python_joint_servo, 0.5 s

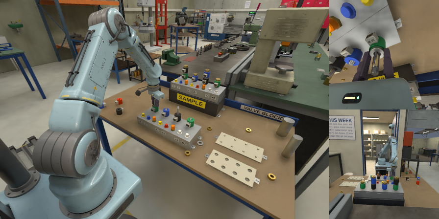R joints -31 47 -18 96 9 47 3, 581 175 113, 1 0 -100, 25 97 1, 31. Torso joints 516. Base. Camera -3 -343 572, 67 50 -55, 60 -80 0
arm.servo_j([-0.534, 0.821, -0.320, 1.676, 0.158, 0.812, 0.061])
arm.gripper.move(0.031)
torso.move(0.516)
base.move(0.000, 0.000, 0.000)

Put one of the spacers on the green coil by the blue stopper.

arm.servo_j([-0.534, 0.820, -0.320, 1.677, 0.159, 0.811, 0.061])
arm.gripper.move(0.041)
